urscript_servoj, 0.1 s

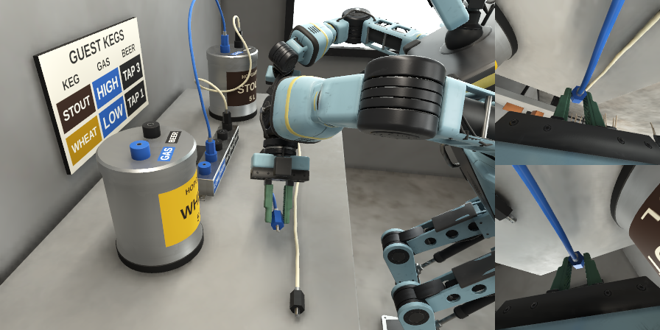R joints 138 48 -111 98 71 -106 -35, 551 -408 79, 1 -62 -79, 99 -10 10, 24. L joints 151 32 -127 104 92 -99 -14, 510 307 83, -4 62 -78, -98 -19 -9, 24. Torso joints 285. Base. Camera 481 885 546, 13 -85 -51, -99 -15 1
servoj([2.4072, 0.8374, -1.9444, 1.7084, 1.2398, -1.8420, -0.6184]) # right
rq_move(200) # right
servoj([2.6301, 0.5576, -2.2229, 1.8171, 1.6072, -1.7338, -0.2475]) # left
rq_move(200) # left
set_torso([0.285])
set_base([0.000, 0.000, 0.0000])

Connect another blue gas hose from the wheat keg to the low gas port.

servoj([2.5005, 0.8204, -1.9107, 1.7254, 1.3731, -1.8547, -0.5030]) # right
rq_move(255) # right
servoj([2.7148, 0.6142, -2.1652, 1.8029, 1.6717, -1.7483, -0.2200]) # left
rq_move(255) # left
